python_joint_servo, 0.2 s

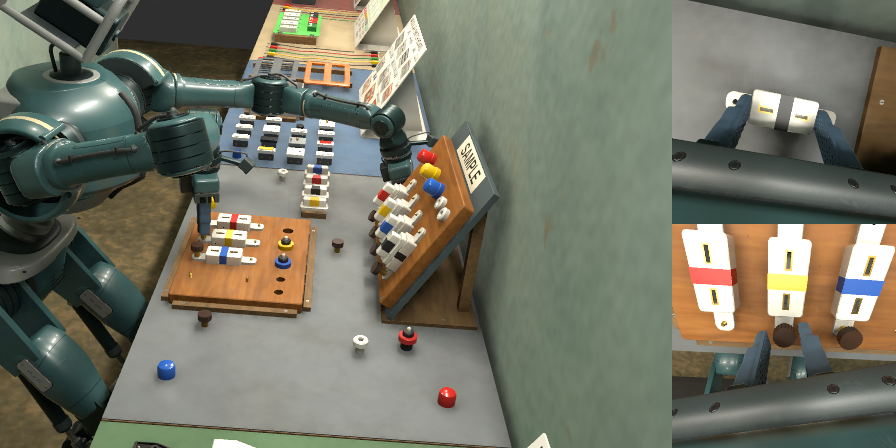R joints 112 14 -101 123 -75 74 -100, 282 2 860, 1 0 -100, 42 -91 0, 32. L joints 84 33 -81 55 73 -73 27, 681 297 824, 36 2 -93, 8 -100 0, 68. Torso joints 260. Base. Camera 696 -1318 1595, -10 88 -46, 98 15 8
right.servo_j([1.950, 0.238, -1.767, 2.139, -1.313, 1.295, -1.743])
right.gripper.move(0.032)
left.servo_j([1.464, 0.580, -1.407, 0.964, 1.274, -1.268, 0.472])
left.gripper.move(0.068)
torso.move(0.260)
base.move(0.000, 0.000, 0.000)

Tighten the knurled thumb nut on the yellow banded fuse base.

right.servo_j([1.908, 0.246, -1.732, 2.136, -1.333, 1.338, -2.217])
left.servo_j([1.465, 0.580, -1.407, 0.963, 1.275, -1.269, 0.471])
left.gripper.move(0.058)
